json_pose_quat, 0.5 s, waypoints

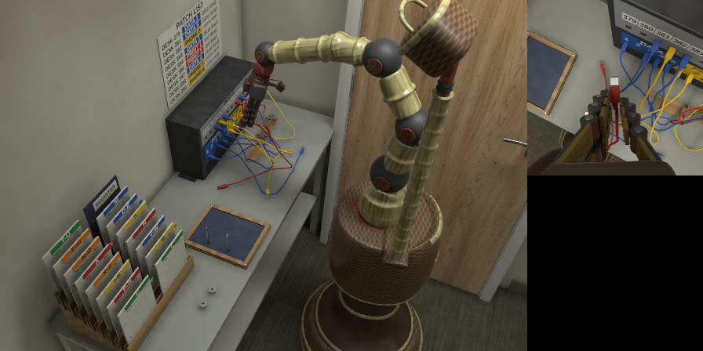R 551 -161 1095, 24 10 -97, 28 -96 -3, 13. Camera 165 1292 2308, 15 -69 -71, -98 -22 0
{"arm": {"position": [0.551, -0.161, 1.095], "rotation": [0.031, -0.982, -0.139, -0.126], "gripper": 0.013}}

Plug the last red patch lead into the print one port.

{"arm": {"position": [0.529, -0.289, 1.095], "rotation": [0.003, -0.992, 0.000, -0.127], "gripper": 0.000}}
